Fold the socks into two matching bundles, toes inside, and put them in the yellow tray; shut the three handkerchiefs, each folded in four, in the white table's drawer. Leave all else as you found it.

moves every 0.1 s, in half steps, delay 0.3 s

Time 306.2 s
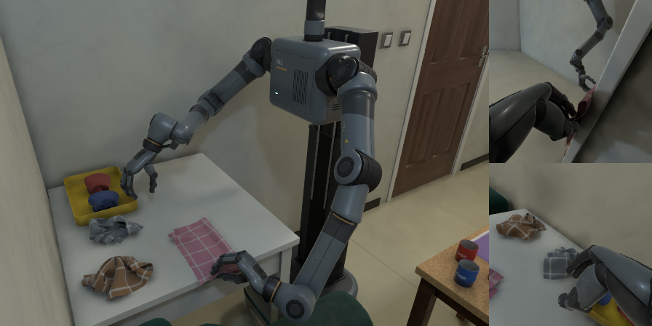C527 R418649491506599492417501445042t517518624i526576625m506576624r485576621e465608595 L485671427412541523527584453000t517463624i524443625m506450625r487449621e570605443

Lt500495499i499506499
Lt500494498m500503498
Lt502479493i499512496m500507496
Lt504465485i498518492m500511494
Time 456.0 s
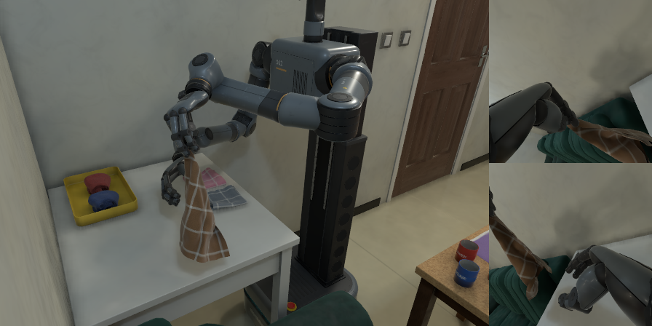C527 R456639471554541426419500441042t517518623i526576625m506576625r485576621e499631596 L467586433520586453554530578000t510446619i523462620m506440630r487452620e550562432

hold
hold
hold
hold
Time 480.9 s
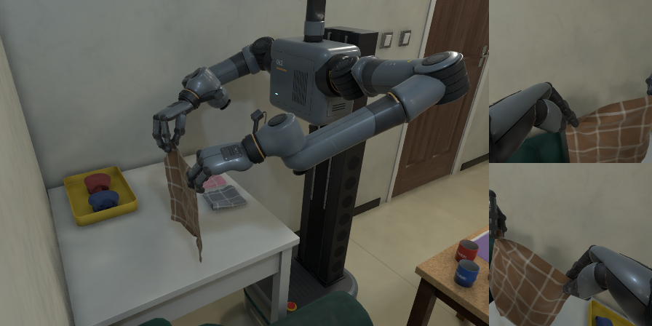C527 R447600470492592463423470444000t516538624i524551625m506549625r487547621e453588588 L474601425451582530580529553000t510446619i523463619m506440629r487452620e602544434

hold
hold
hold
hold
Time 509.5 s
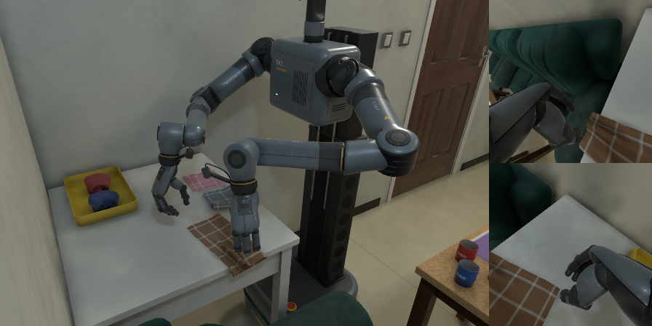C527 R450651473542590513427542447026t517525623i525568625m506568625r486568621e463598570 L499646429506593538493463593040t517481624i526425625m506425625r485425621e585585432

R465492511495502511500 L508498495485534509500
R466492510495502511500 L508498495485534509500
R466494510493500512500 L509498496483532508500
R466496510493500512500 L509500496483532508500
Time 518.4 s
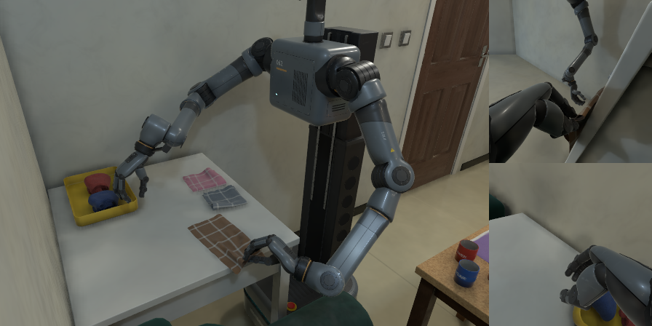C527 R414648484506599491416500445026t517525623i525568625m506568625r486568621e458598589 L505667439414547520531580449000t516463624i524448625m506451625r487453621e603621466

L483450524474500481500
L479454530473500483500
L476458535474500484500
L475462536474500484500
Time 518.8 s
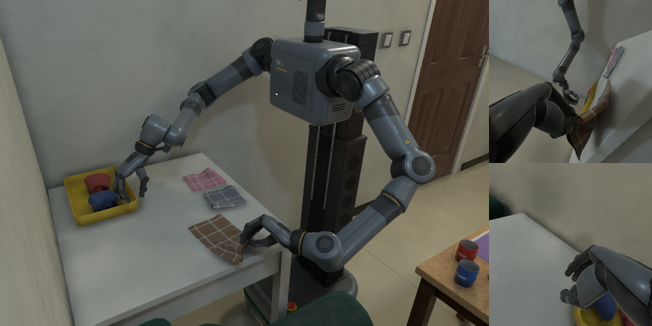C527 R414648484506599491416500445026t517525623i525568625m506568625r486568621e458598589 L502655444422562508542561433000t516463624i524448625m506451625r487453621e617611463

L474474538474500481500
L473484540474500481500
L473490540473500483500e479450450
L472496541473500483500e464442440
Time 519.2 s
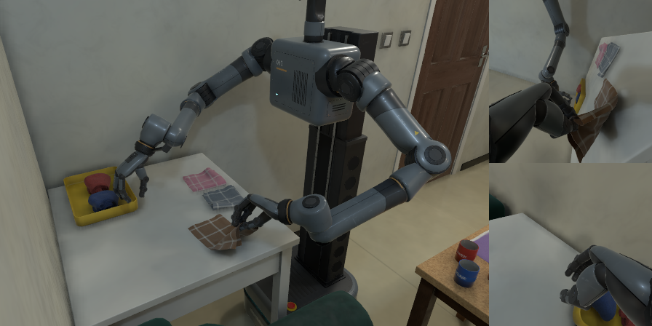C527 R414648484506599491416500445026t517525623i525568625m506568625r486568621e458598589 L498648450430571496548543423000t516463624i524448625m506451625r487453621e620604458

L471498543474500481500e445426429
L471498543474502481500e426420429
L472500541476502483500e419430441
L474502538478500482500
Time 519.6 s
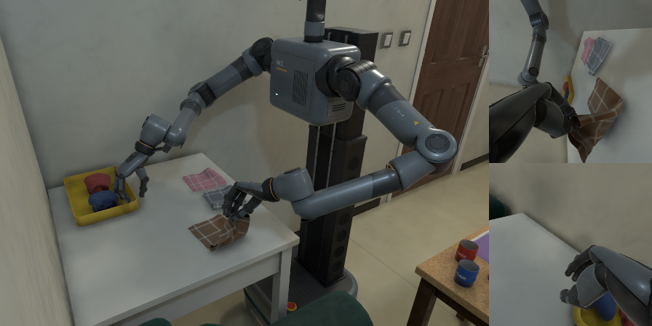C527 R414648484505599491416500445026t517525623i525568625m506568625r486568621e458598589 L491647460442579478553515417000t516463624i524448625m506451625r487453621e612587442

L477506537477500481500
L475510536474500481500e437534492
L475516534474498481500e432548500
L475524534474498481500
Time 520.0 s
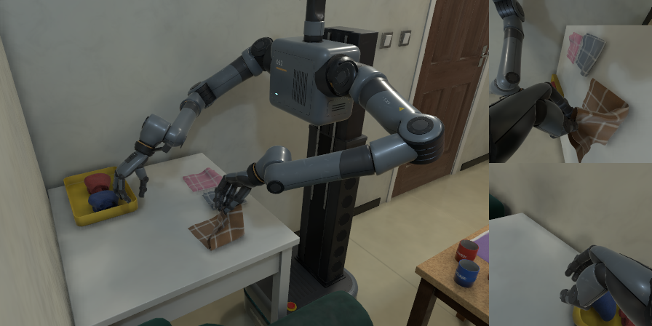C527 R413648484506599491416500445026t517525623i525568625m506568625r486568621e458598589 L486648468452580463553492415000t516463624i524449625m506451625r487453621e595579433

L475534534475498480500
L477538533474498481500
L483534527479500485500
L487524520484500488500
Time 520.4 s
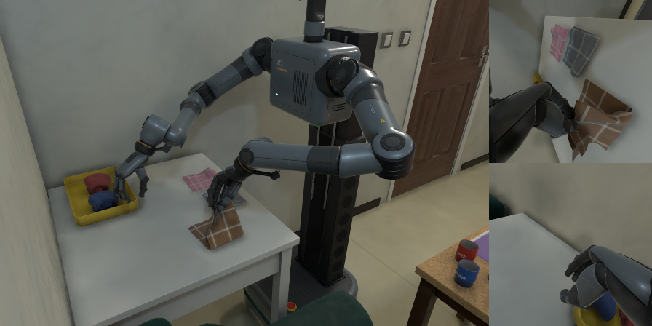C527 R414648484505599491416500445026t517525623i525568625m506568625r486568621e458598589 L481653474462577448551471419000t516463624i524449625m506451625r487453621e584588433

L493514512
L500506504497500498500
L502500501
hold
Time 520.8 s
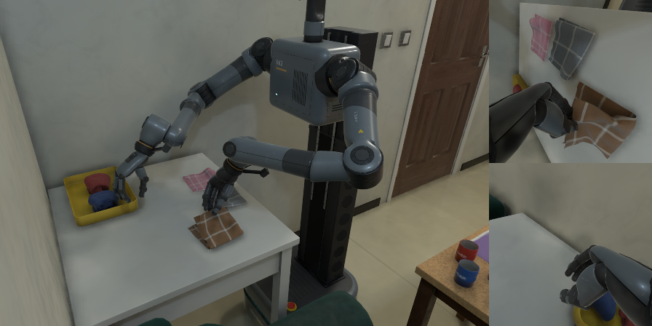C527 R413648484506599491416500445026t517525623i525568625m506568625r486568621e458598589 L478659478470572437547454425000t516463624i524449625m506451625r487453621e569598438

hold
hold
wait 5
L496508507497500498500
L492516516491500495500
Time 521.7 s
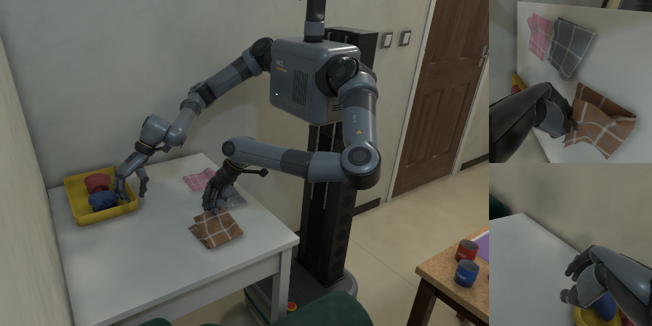C527 R414648484506599491416500445026t517525623i525568625m506568625r486568621e458598589 L478659478470572437547453425000t516463624i524449625m506451625r487453621e569598438

L490518520491500492500
L490516520493500493500
L491518518491500495500
L492516516491500495500
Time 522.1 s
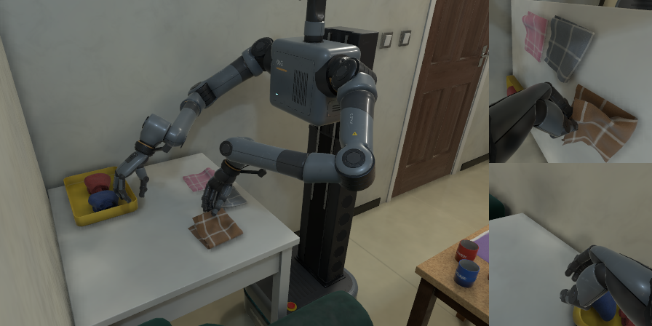C527 R414648484505599491416500445026t517525623i525568625m506568625r486568621e458598589 L477662481473570434545448427000t516463624i524449625m506451625r487453621e564601441

L495508511493500496500
hold
L500500500
hold
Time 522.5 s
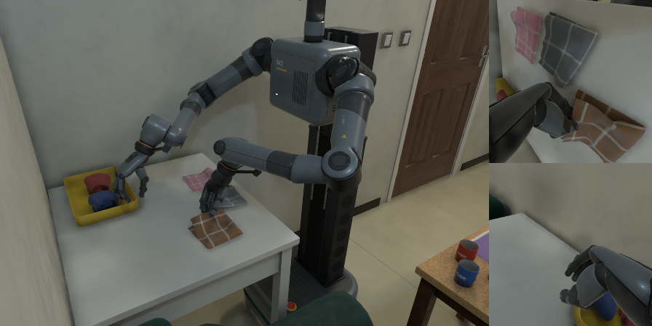C527 R414648484505599491416500445026t517525623i525568625m506568625r486568621e458598589 L475665484475567430543443430000t516463624i524449625m506451625r487453621e560603444

hold
hold
hold
hold
Lt503483494i499509496m500502498r500496501
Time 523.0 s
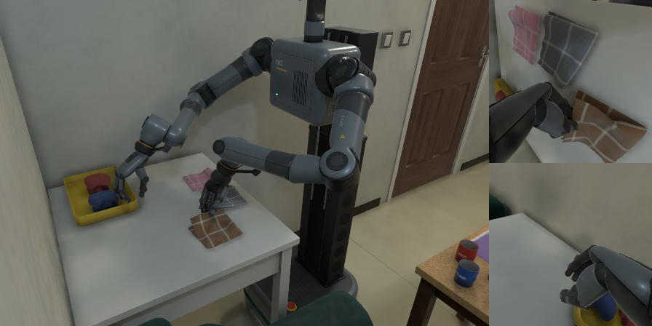C527 R414648484506599491416500445026t517525623i525568625m506568625r486568621e458598589 L475665484476566429543442431000t516463624i524449625m506451625r487453621e559603444

Lt502497497i501495500m500491499r499492500
Lt501509499i501486500m500483499r498482501
Lt501513500i501488499
Lt500514501i501486499m500487500r499491499
Lt500507501i501493500m500495501r499494499
Lt500502500
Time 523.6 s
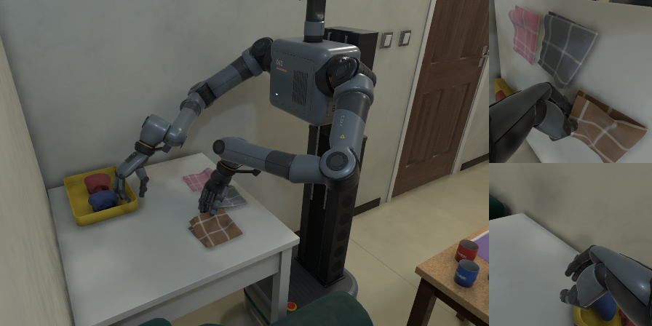C527 R414648484506599491416500445026t517525623i525568625m506568625r486568621e458598589 L475665484476566429543442431013t517468623i525438625m506437624r486438622e559603444

hold
hold
Li500501500
hold
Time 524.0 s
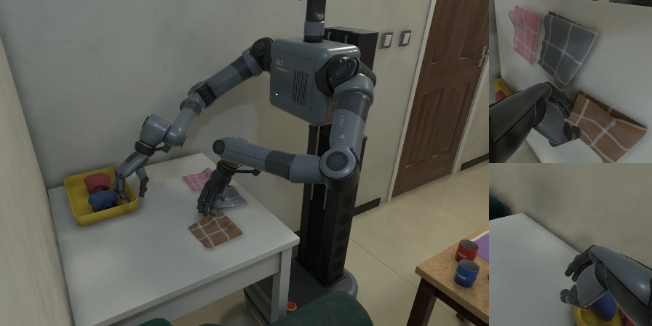C527 R414648484506599491416500445026t517525623i525568625m506568625r486568621e458598589 L475665484476566429543442431026t517474623i525432625m506432625r486432621e559603444

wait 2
L499494506502502501500
L495488511503502502500
L492480516505502503500e492492497
L492472521508502503500
L494468517512502503500
L497468512518500502500
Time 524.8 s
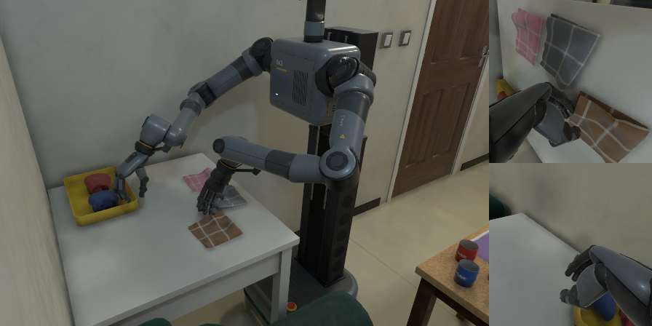C527 R414648484506599491416500445026t517525623i525568625m506568625r486568621e458598589 L474664485474567430543443430026t517474623i525432625m506432625r486432621e559603444

L500468504522496499500
L501466503525492497500
L503466502526492495500
L503468502526492495500
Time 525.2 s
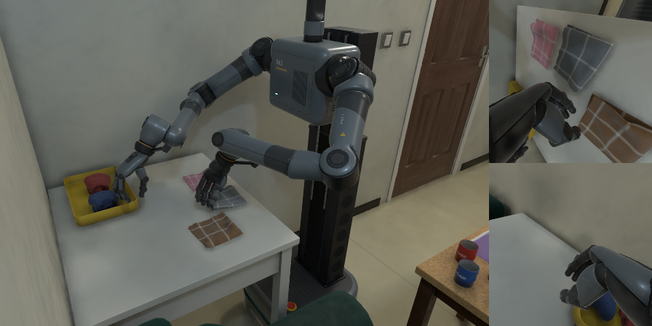C527 R414648484506599491416500445026t517525623i525568625m506568625r486568621e458598589 L473657489473574439544453424026t517474623i525432625m506432625r486432621e559601443

L502476501523494498500
L503482499515496498500
hold
hold
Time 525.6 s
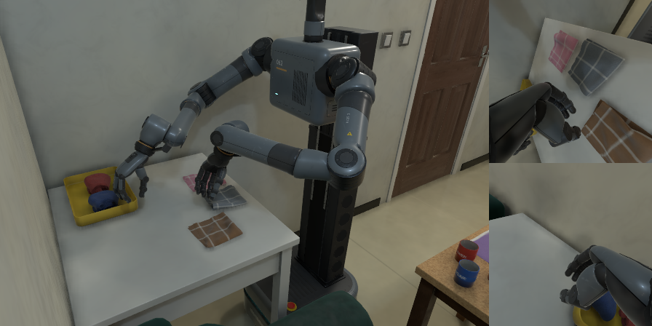C527 R414648484506599491416500445026t517525623i525568625m506568625r486568621e458598589 L474650490478585451547465419026t517474623i525432625m506432625r486432621e562600441

L499500502500500500500
hold
B499500500
B492500500
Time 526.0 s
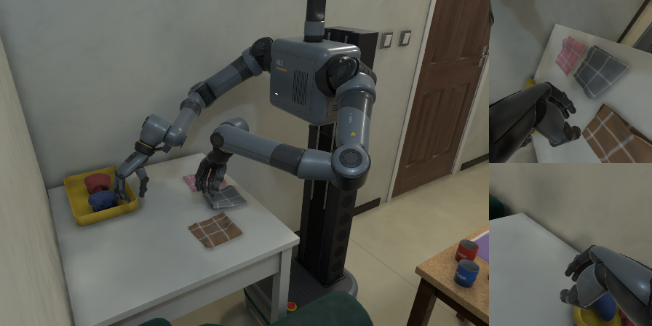C527 R414648484506599491416500445026t517525623i525568625m506568625r486568621e458598589 L474648491480588457548470417026t517474623i525432625m506432625r486432621e563600441

B479500500
B464500501
B453500502
B446500502
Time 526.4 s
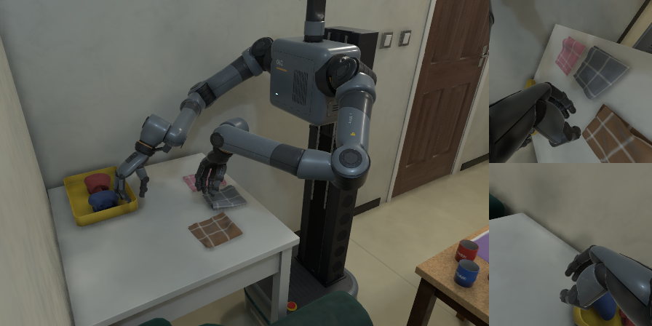C527 R414648484506599492416500445026t517525623i525568625m506568625r486568621e459598589 L474649491480588457548471417026t517474623i525432625m506432625r486432621e564600442

B443500502
B444500502
B450500501
B460500501
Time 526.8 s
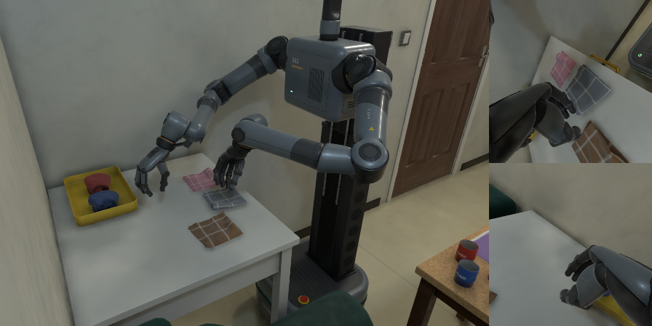C527 R431648494506599491416500445026t517525623i525568625m506568625r486568621e476598599 L491648501480588457548470417026t517474623i525432625m506432625r486432621e580600451

B473500500
B488500500
hold
hold
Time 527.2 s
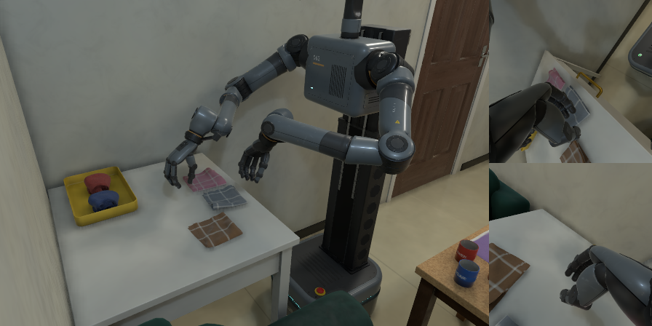C527 R451647505505599491416500445026t517525623i525568625m506568625r486568621e494598610 L511648512480588457548470417026t517474623i525432625m506432625r486432621e600600462

hold
L503498502
hold
hold
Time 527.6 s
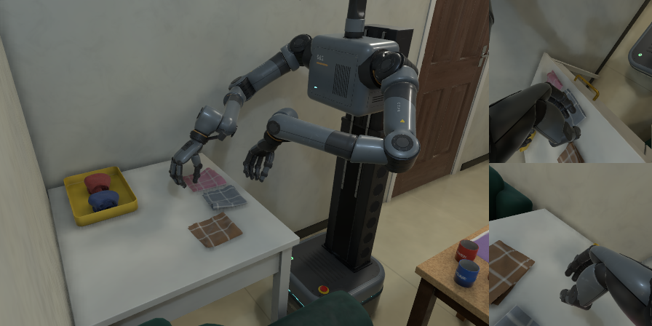C527 R452648506506599491417500445026t517525623i525568625m506568625r486568621e497598611 L513648513480588457548470418026t517474623i525432625m506432625r486432621e603600464

hold
L497496479507500500500t500502500i500498500m500498500r500498500
L495490455512498500500t500505500i501495500m500495500r500495500
L491486431519496500500t500505500
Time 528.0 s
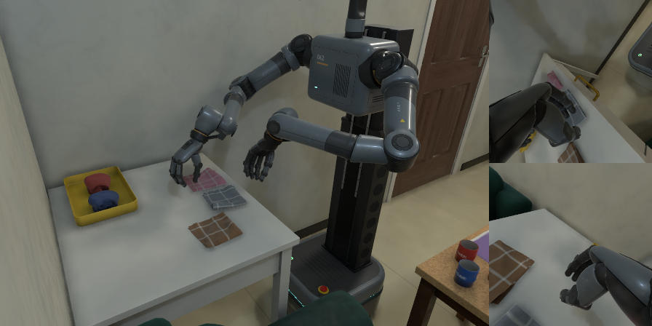C527 R453648507505599491416500445026t517525623i525568625m506568625r486568621e497598612 L513648514480588457548470417026t517474623i525432625m506432625r486432621e602600464

L486484412526496500500
L478486402529496499500
L474490402529496499500
L470494404527496498500
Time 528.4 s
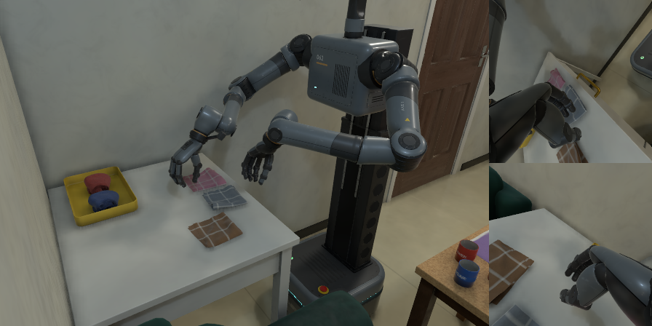C527 R453648507506599491416500445026t517525623i525568625m506568625r486568621e497598612 L511646503481592467549480415034t517479624i526428625m506428625r485428621e609598461

L468496407526496495500
L464500410523494493500
L459504411520494491500
L453506412516496489500
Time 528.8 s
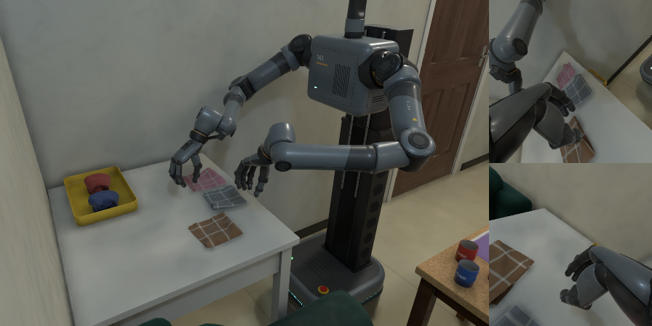C527 R453648507506599491416500445026t517525623i525568625m506568625r486568621e497598612 L506645485483597485551496414035t517479623i526427625m506427625r485427621e609598461

L454508418515496491500
L460510435512496491500
L472508454507498493500
L486504477502498497500
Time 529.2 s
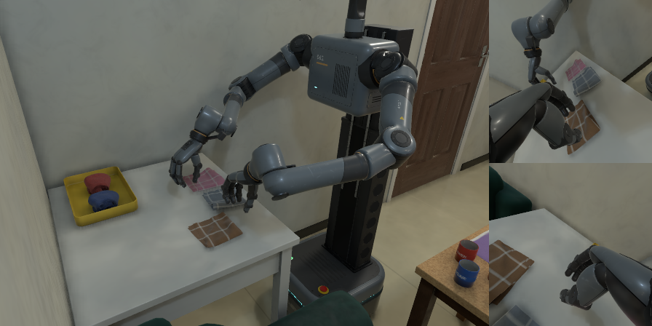C527 R453648506505599491416500445026t517525623i525568625m506568625r486568621e497598612 L496645463491600503555508417035t517479623i526427625m506427625r485427621e590595464

hold
hold
hold
hold
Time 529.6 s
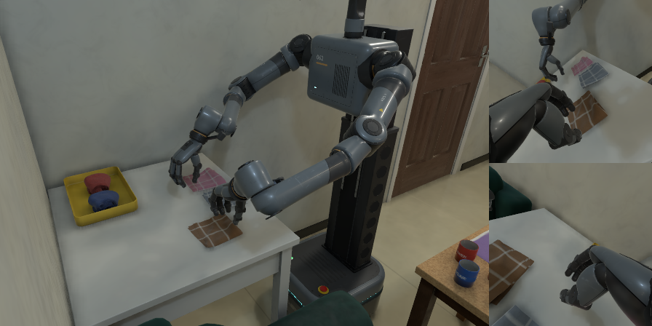C527 R452648507506599491416500445026t517525623i525568625m506568625r486568621e497598612 L491647455494599509556511418035t517479623i526427625m506427625r485427621e579590467

hold
R500500500
R505502496496496502500
R509506489490488505500e513520510
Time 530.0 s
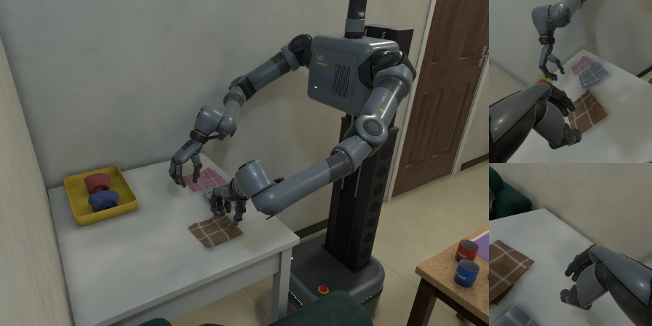C527 R453648507506599491416500445026t517525623i525568625m506568625r486568621e497598612 L491647455494599508556510418035t517479623i526427625m506427625r485427621e580591467

R514510485484480511500e523536516
R518508483478476517500e531546522
R522506483473472521500e541554528
R523502489469468528500e552560534
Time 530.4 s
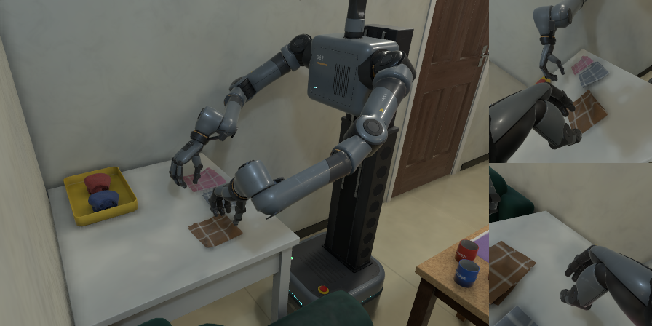C527 R454649505503599487420495440026t517525623i525568625m506568625r486568621e499602613 L491647455494599508557510418035t517479623i526427625m506427625r485427621e580591467

R525498497465466537500e562562541
R526492511465468544500e573562545
R527488528467472550500e584560547
R528486543469476554500e588554547
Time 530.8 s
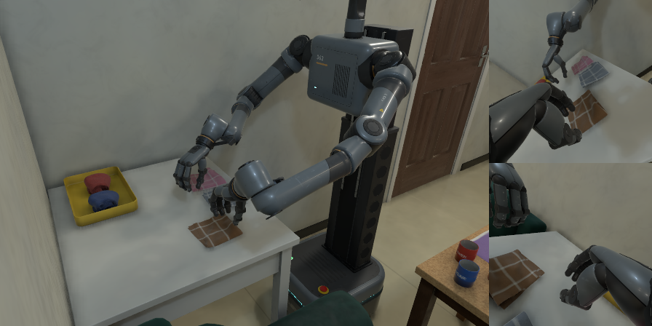C527 R458650501491594466439467428026t517525623i525568625m506568625r486568621e510614620 L491647455494599508557510418035t517479623i526427625m506427625r485427621e580591467

R531488552474480557500
R533490560479484557500
R536492564485488554500
R537496563490490550500
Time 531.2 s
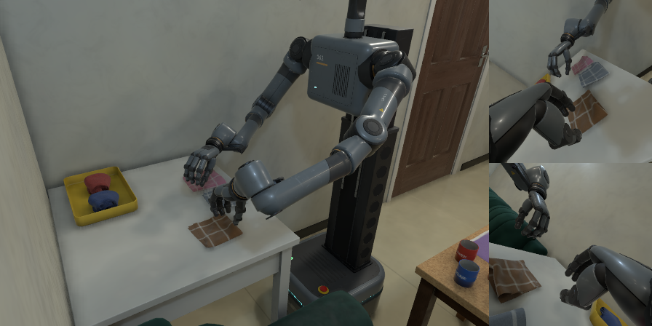C527 R463647505470578444469437429026t517525623i525568625m506568625r486568621e523624628 L491647455494599508556510418035t517479623i526427625m506427625r485427621e580591467

R535498554493492542500e566512527
R529500544496494533500e555508518
R521502531498494522500e538504511
R511502516499496513500e519502507
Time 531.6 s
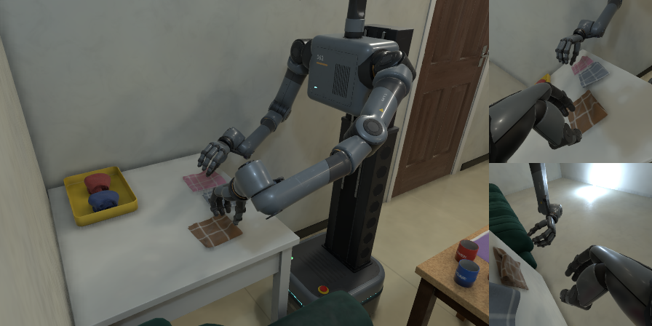C527 R471644520448551432509424436026t517525623i525568625m506568625r486568621e545630639 L491647455494599508556510418035t517479623i526427625m506427625r485427621e580591467

R504500505
hold
hold
R503502502t500499500r500501500
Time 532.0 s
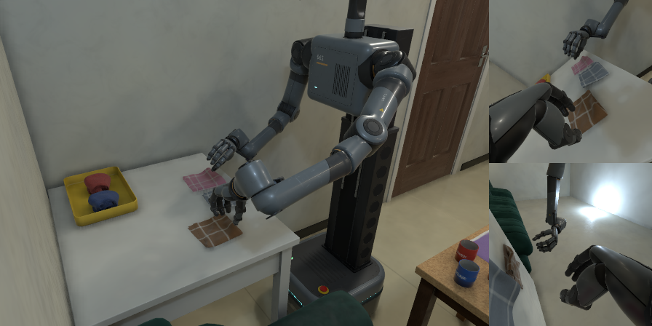C527 R474644526443542430522425437026t517525623i525568625m506568625r486568621e551631641 L491647455494599508556510418035t517479623i526427625m506427625r485427621e580591467

R517506503495498497500t500495500i500505500m500505500r499506500
R534512507490496494500
R552520515486494492500r500504500
R568524523481492488500
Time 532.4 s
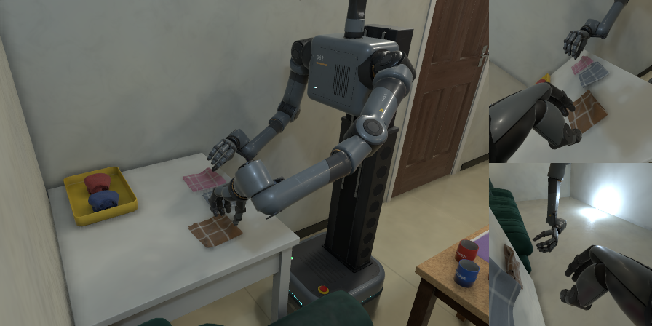C527 R476644526444542428522424439028t517524623i526569625m506569625r485569621e552631641 L491647455494599508557510418035t517479623i526427625m506427625r485427621e580591467

R573524531478496486500
R572520535476500485500
R568518538474502484500
R566516538474504484500
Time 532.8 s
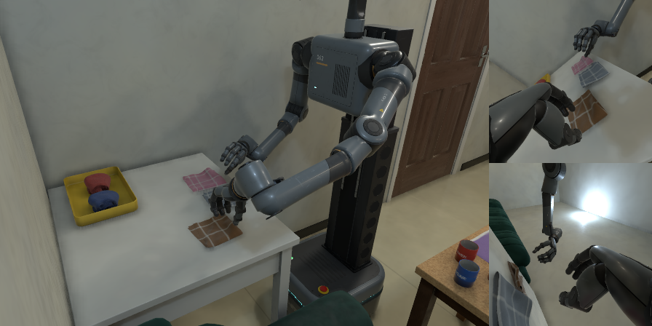C527 R490649530450536421517415450036t517521623i526573625m506573625r485573621e565631643 L491647455494599508557510418035t517479623i526427625m506427625r485427621e580591467

R559514541474510484500e565482509
R553512544477514484500e554478519
R544514546479516485500e551478517
R539516547481520486500e546478512
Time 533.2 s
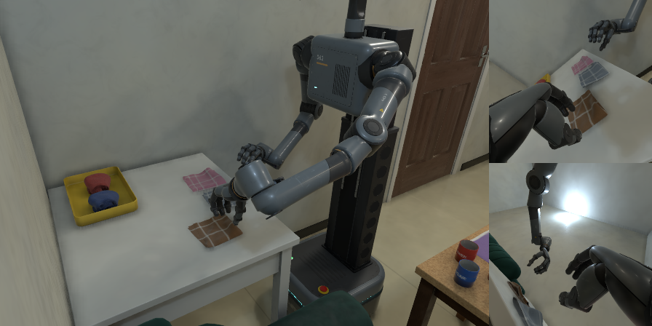C527 R504652539450526417505406467036t517521623i526573625m506573625r485573621e581628644 L491647455494599508556510418035t517479623i526427625m506427625r485427621e580591467

R533520549484522483500e540478515
R526524549486522484500e530482516
R518522539488518488500e524488508
R508518529494512491500
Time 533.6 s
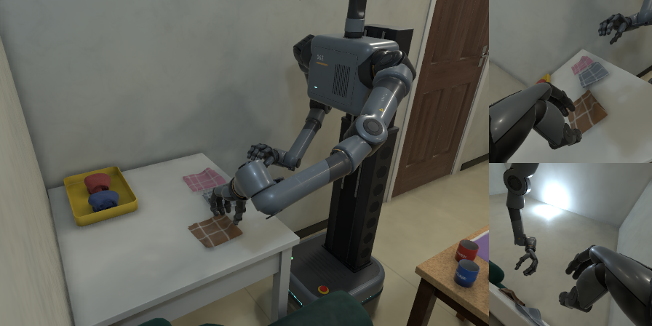C527 R513655550441521422489402482036t517521623i526573625m506573625r485573621e591623648 L491647455494599508556510418035t517479623i526427625m506427625r485427621e580590467

R503510514498506496500
hold
R500500500
R500500500500500500500
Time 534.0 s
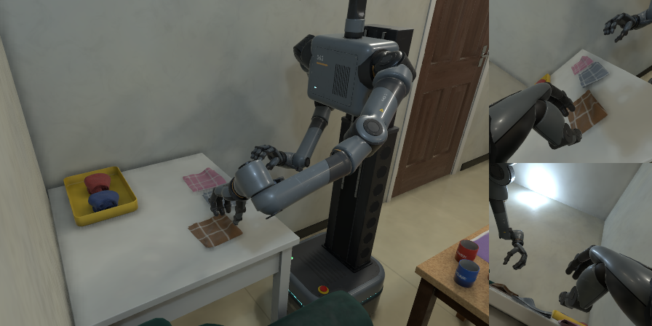C527 R516659557435521427482402489036t517521623i526573625m506573625r485573621e595621649 L491647455494599508556510418035t517479623i526427625m506427625r485427621e580591467

hold
R500502500 L500498500
R500508500e501506498 Le500506500
R500514500e503514499 Le502512497
R500518500e502520501 Le503516495
R500522500e501524503 Le504518493
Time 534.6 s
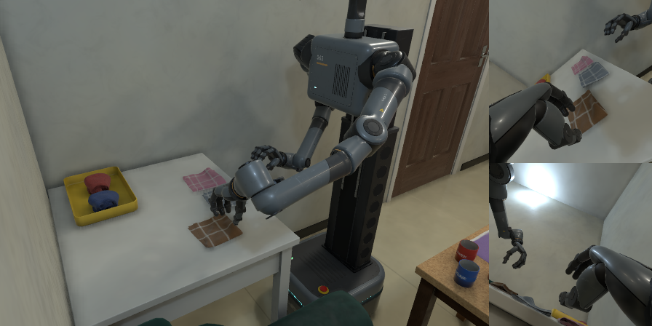C527 R516659557435521427482402489036t517521623i526573625m506573625r485573621e595622648 L491647455494599508557510418035t517479623i526427625m506427625r485427621e580591467

R500528500e502528501 L500496500e505520491
R500532500e502534501 Le505524491
R500536500e502536501 Le505526491
R500538500e500538500 Le505528491
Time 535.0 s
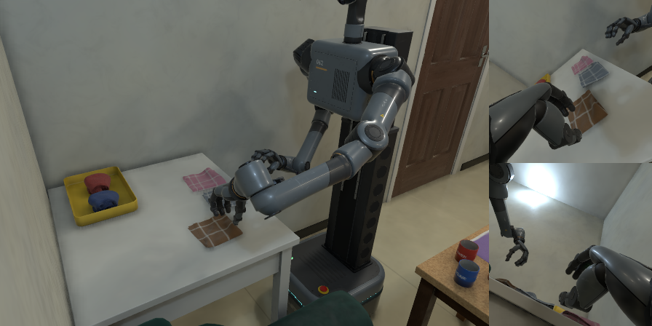C527 R516664557435521427482402489036t517521623i526573625m506573625r485573621e595625648 L491647455494600508557510418035t517479623i526427625m506427625r485427621e580594466

R500540500e500540500 Le503528492
R500542500e500542500 L502500501e503528492
R500542500e500542500 Le503526492
R500540500e500540500 Le501526494
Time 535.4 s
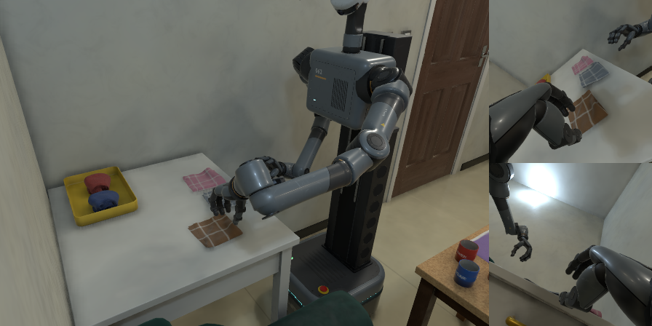C527 R516673557435521427482402489036t517521623i526573625m506573625r485573621e595636648 L491647455494600508557510418035t517479623i526427625m506427625r485427621e582601464

R500540500e500540500 Le499526494
R500538500e502540501 Le499526494
R500534500e502536501 Le499524494
R500532500e502532501 L502500501e499520494
